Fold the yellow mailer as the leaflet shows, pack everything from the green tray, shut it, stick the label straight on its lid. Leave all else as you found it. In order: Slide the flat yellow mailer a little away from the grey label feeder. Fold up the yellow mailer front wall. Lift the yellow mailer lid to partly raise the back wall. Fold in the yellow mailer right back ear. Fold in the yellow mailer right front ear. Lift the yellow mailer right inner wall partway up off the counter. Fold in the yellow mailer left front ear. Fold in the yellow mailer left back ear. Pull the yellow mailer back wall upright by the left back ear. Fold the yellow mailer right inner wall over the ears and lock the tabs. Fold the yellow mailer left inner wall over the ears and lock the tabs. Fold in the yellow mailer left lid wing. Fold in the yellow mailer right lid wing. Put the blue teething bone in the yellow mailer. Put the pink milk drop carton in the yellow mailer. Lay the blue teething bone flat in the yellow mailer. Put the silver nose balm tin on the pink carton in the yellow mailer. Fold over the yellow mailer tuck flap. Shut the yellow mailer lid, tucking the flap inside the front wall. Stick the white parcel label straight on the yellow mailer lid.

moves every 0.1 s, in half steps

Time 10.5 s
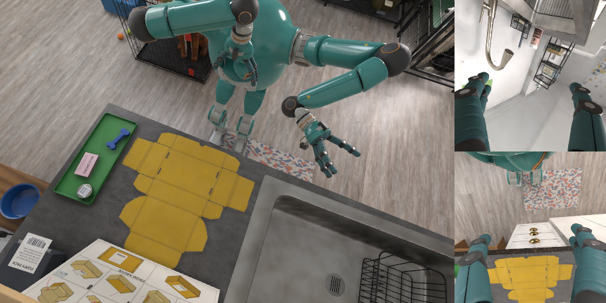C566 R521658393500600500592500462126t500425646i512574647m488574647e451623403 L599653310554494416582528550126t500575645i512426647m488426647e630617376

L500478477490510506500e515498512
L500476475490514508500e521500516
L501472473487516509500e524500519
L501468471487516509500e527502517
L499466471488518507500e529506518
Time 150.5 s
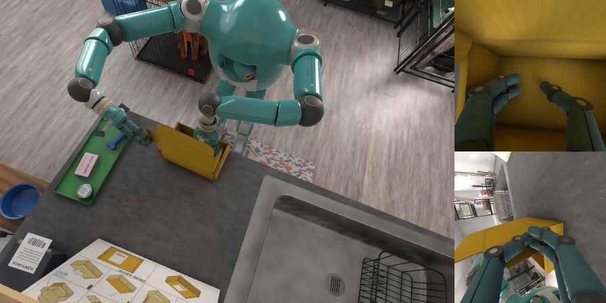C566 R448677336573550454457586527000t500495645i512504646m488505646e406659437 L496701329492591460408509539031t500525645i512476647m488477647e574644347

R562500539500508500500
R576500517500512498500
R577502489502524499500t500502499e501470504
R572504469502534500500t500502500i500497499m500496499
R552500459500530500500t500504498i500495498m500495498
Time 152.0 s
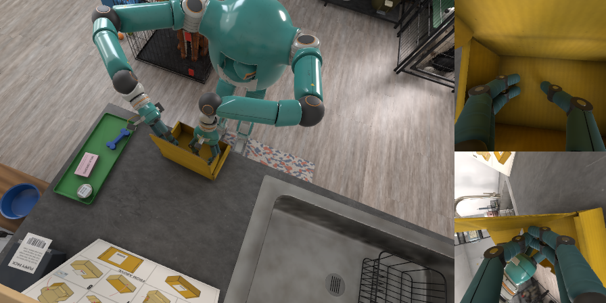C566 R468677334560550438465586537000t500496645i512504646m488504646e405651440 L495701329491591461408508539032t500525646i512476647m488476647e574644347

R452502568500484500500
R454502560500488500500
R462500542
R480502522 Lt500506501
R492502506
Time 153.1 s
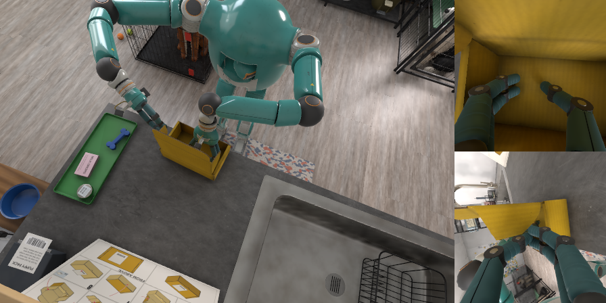C566 R458677348565550443462586533000t500496645i512504646m488504646e401653454 L495701329492591461408508539032t500525645i512476647m488476646e574644347

Lt500493498i500507498m500506499
Lt500493498m500507499
Lt500494499i500503499m500506499
L500514500t500499500i500499500m500503500
R495498503t500499500i500500499m500501500 L498508501t500503501i500497501m500501501
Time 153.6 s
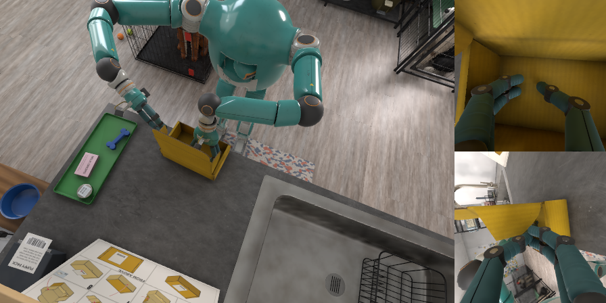C566 R458677348565550443462586533000t500495645i512504646m488504646e401653454 L496701329493592460408510539022t500519644i512481645m488478645e573644347

R491492512t500488501i500512501m500512501 L495498503m500500501
R483482525t500478501i500526501m500526501 L489488503499500504500t500504501i500497501
R475474535500502500500t500472500i500529500m500529500 L478480498491496510500t500503501
R469470540504504501500t500477500i500522500 L470480495484490514500t500504501i500497501m500498501
R465474539512508501500i500512499 L467488492480488515500
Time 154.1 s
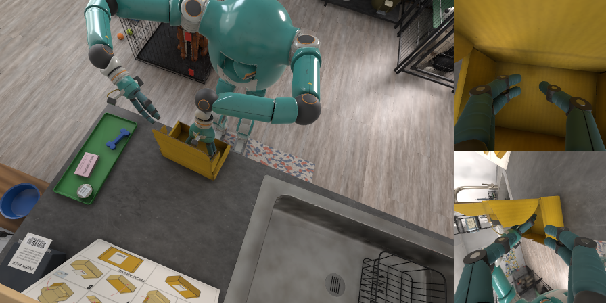C566 R452671356563552443463585536049t500466646i512533647m488533647e400649462 L490698328489587453406506534030t500524645i512477646m488477646e571642348

R476484523512506501500 L477496494485492511500
R492496508m500502500
hold
R500500500 L500500500
R498498501 L498500500498500501500
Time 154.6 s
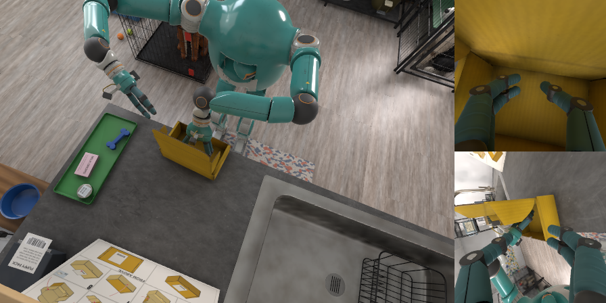C566 R449670359562554444463584541056t500463646i512536646m488535647e401647465 L488697327487585448405505531032t500525645i512476647m488476647e569642348

R492498506502502500500 L494502499495498503500
R480496513510508501500 L487502495490494508500
R468492521520516501500 L475500492482490514500
R459490523528520503500 L471500478484490513500
R459490525530520504500 L473500460492494506500
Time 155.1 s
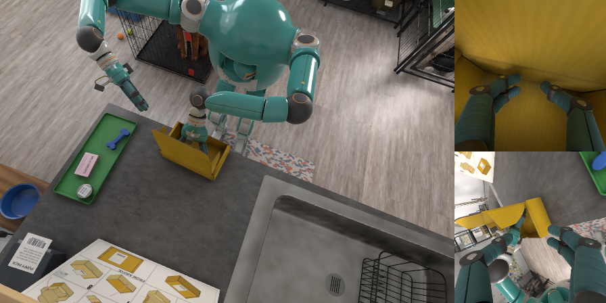C566 R442668363555564446468575558056t500463646i512536646m488536647e401644468 L483697323484577438403500525032t500525645i512476647m488476647e566644349

R459492523530520504500 L478502447498494501500
R460492521530520504500 L480502448
R460492521530520504500 L480500448500496500500
R460490521530520504500 L480500448500496500500
R459490523530520504500 L483500454500496500500
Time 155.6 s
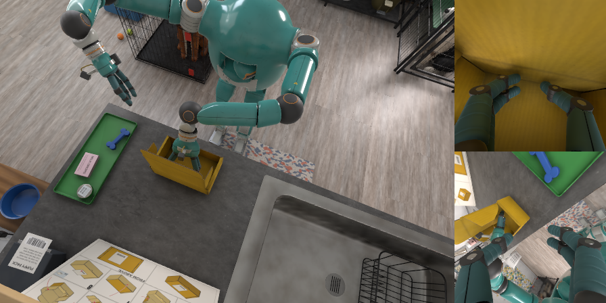C566 R430666370543579457480555581056t500463646i512536646m488536647e402641467 L477697309487577438402500521032t500525645i512476647m488476647e560646350

R460492521530520504500 L486500465
R460494521528520505500 L498490491500498500500
R460494521525522506500 L512474526
R461490523523524508500 L531452557
R461490523522526512500 L549438576
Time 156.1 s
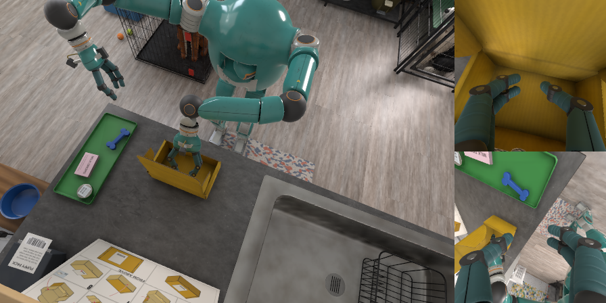C566 R419664376531590470497533594056t500463646i512536646m488536647e402639464 L481690314487577438402500520032t500525645i512476647m488476647e561643350

R462492521519528513500 L559432583
R462492521520528511500 L565432585
R459494523522528512500 L564438580514506502500e566454500
R460492521522526512500e506486491 L564446572534518505500
R462492521520526511500 L560458557549528508500
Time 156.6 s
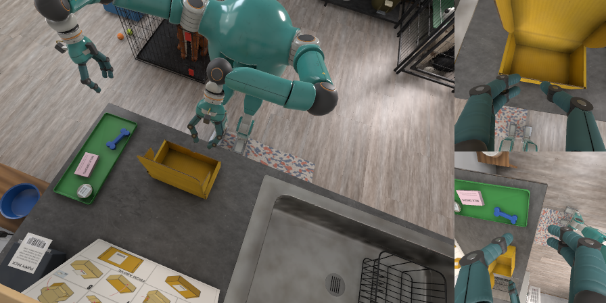C566 R407662383514597482520515597056t500463646i512536646m488536647e403636461 L497673336480585451404493528032t500525645i512476647m488476647e579632350

R462490521519528513500 L552470540559532511500
R460494521521528514500 L542478531565536510500
R458494520520528511500 L536480528567538513500
R465494518518524511500 L531484522559532513500
R474496514515518508500 L525488517545524509500
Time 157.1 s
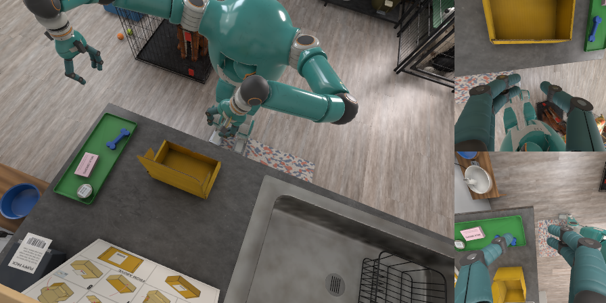C566 R397660389502600498542501591056t500463646i512536646m488536647e405634457 L508668345464592511418463544032t500525645i512476647m488476647e597639347

R483498508507510506500 L516494510528516505500
R493500502503504503500 L505498503
hold
hold
R500500500
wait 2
R500500502 L500500502
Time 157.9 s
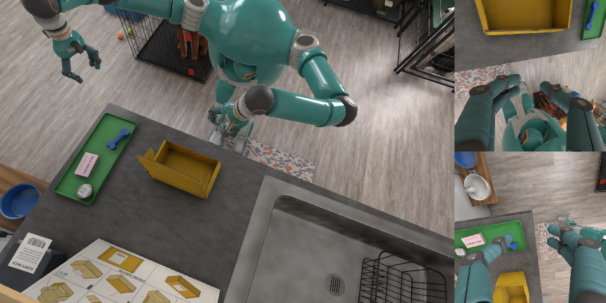C566 R396660389500600500545500589056t500463646i512536646m488536647e405633456 L509668346463591520421458544032t500525645i512476647m488476647e598641347

hold
hold
hold
B504501502
B515505507
L500502498 B529510513
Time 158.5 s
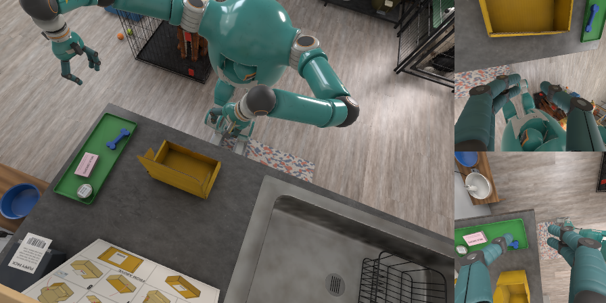C566 R396659385500600500544500590056t500463646i512536646m488536647e405633452 L510667343463591519420458544032t500525645i512476647m488476647e599641345

B542515519
B551518523
B555520524
B553519524
B548517522
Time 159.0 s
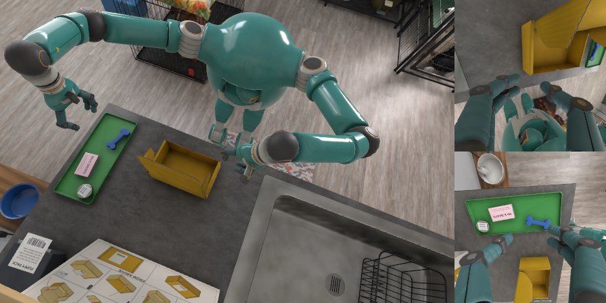C566 R403660341500600501536500593056t500463646i512536646m488536647e406633413 L520668310461591517417458536032t500525645i512476647m488476647e608641322

B539514518
B526510512
L500498506500500500500 B512504505
R499496510498500500500 L500496508
hold
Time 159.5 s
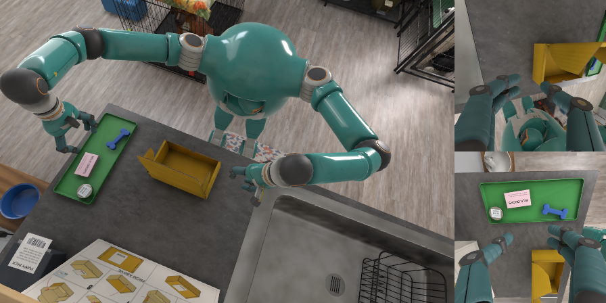C566 R407660327500600501533500594056t500463646i512536646m488536647e407633394 L525668299461590516416457534032t500525645i512476647m488476647e613642311

hold
hold
hold
hold
hold
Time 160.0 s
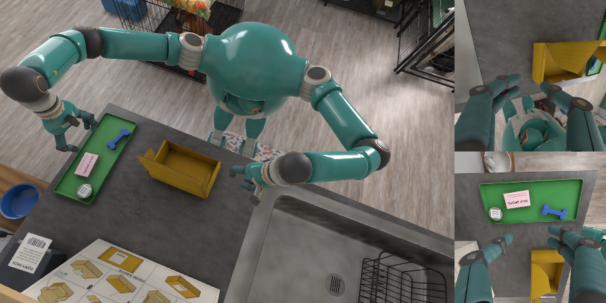C566 R406660328500600500533500594056t500463646i512536646m488536647e407633395 L524668300461591516416458534032t500525645i512476647m488476647e613642311

R496508491500486502500t500499500i500501500m500502500 L494506499503502505500t500496500i500505500m500505500
R493520478500470502500 L487516493506504510500
R492530465498456501500 L481526479510506517500t500496500i500506500m500505500
R490534458497446503500 L474530464512508526500t500496500i500506500m500505500
R487538455497440505500 L474532458513510528500t500496500i500506500m500505500
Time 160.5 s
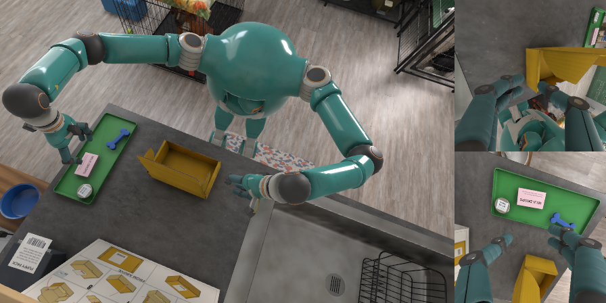C566 R404666320498600498497502600058t500462646i512537646m488537647e408636391 L519673294449582525425443534020t500520645i512483647m488482647e613649310

R487538455497440505500 L474532458513510528500t500496501i500506500m500505500
R486538457499440506500 L474534456513510528500t500496501i500506500m500506500
R488538458499440506500 L474534456513510528500t500495500i500506500m500506500
R489538456499440506500 L474534458514510526500t500494500i500506500m500506500
R488536458499442506500 L473532460514508526500t500494500i500506500m500506500
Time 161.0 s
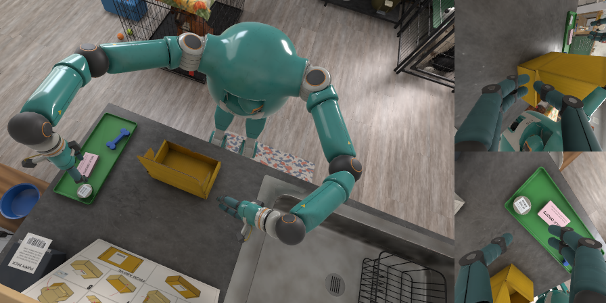C566 R401677308495600495444501583058t500462646i512537646m488537647e410640383 L512682283433562541446422531005t500513646i512492647m488490647e606663307

R490530466499452506500 L478526465511506521500t500494500i500505500m500506500
R492520475499466504500 L486518476508506517500t500494500m500505500
R497510487500482502500 L492510490t500496499i500504499m500503499
L499504498t500487494i500510495m500510495
Lt500482490i500514493m500515493
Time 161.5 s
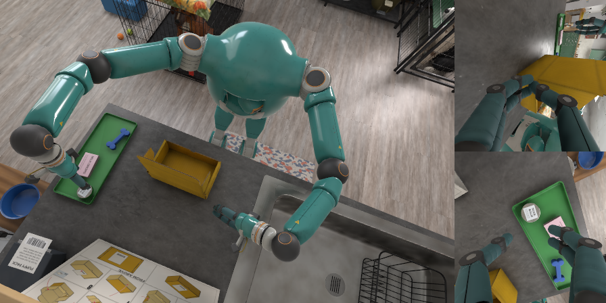C566 R399681304494600494427500569058t500462646i512537646m488537647e412642378 L509685279429553546455415529000t500505645i512498646m488497646e599669307

Lt500476485i500519489m500519490
Lt500483490i500514493m500514493
Lt500492496i500507497m500507497
Lt500498499i500502499m500501499
Lt500502501i500498501m500498501
Lt500502500
hold
Lt500500499i500500499
R498502500t500498500i500502500m500501500
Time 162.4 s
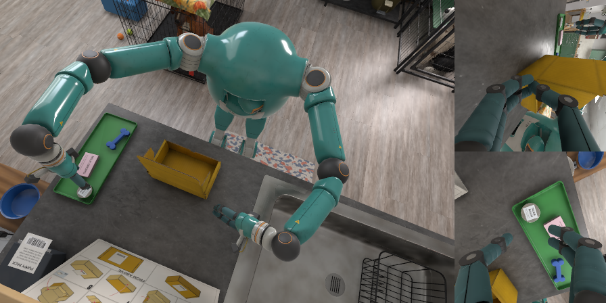C566 R399681304494600494427500569058t500462646i512537646m488537647e412642379 L509685279429553546455415529000t500506644i512497646m488497646e599668307

R491516494
R484536483
R477558476m500501500 Lm500501500
R473572475 Lt500499500i500501500
R482568483
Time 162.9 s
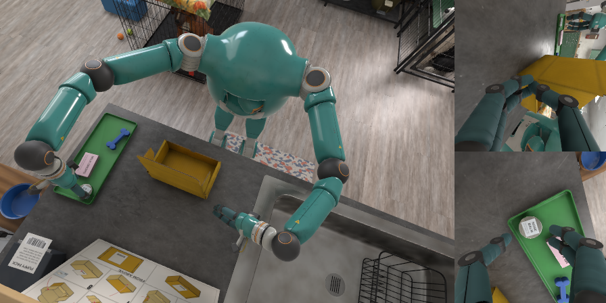C566 R394694299494600494427500569061t500460646i512538646m488538646e413647374 L509685279429553546455415529000t500506644i512497646m488497646e599668307

R493556494
R500542500
R500530500e496506507
R500520500
hold
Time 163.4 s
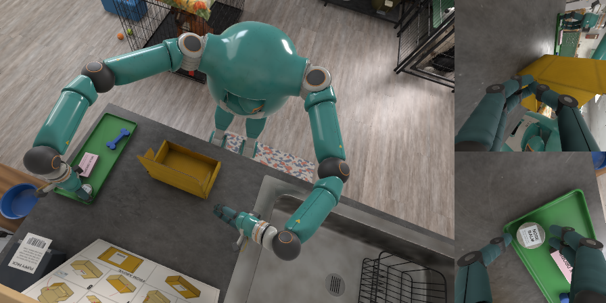C566 R394700298495600492427502569060t500461645i512538646m488538646e412650375 L509685279429553546455415529000t500505644i512497646m488497646e599668307

hold
Rt500498501 Lm500501499
hold
R498498501
R498474501
R507438506t500499501
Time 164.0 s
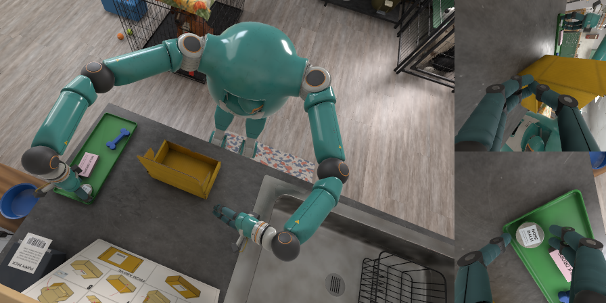C566 R393699298495600493427501569062t500460646i512538646m488538646e412649375 L509685279429553546455415529000t500505644i512497646m488497646e599669307

R516410517
R519416521t500501500 Lt500498500i500501500
R517440521
R511470513
R503490505500500500500
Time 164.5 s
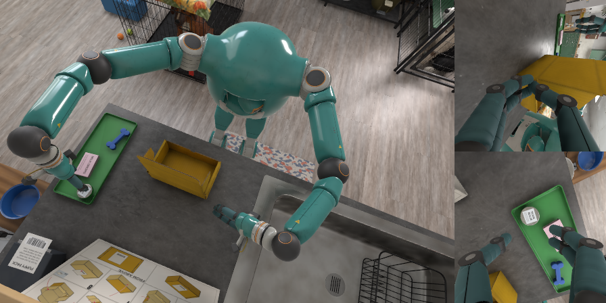C566 R398681303494600494428500569061t500460646i512538646m488538646e412642378 L509685279429553546455415529000t500505645i512497646m488497646e599668307

Li500502499
Lt500499500
hold
Lm500501500
Lt500500499i500501500
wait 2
Lt500498499i500502499
R499508498 Li500501499
R492526490
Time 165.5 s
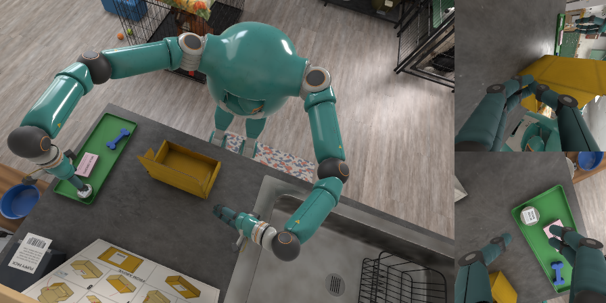C566 R397682302494600494427500569061t500460646i512538646m488538646e412642378 L509685279429553546455415529000t500505644i512497646m488497646e599668307

R484548481 Lt500499500
R479566478
R482570481
R490562489
R499548498
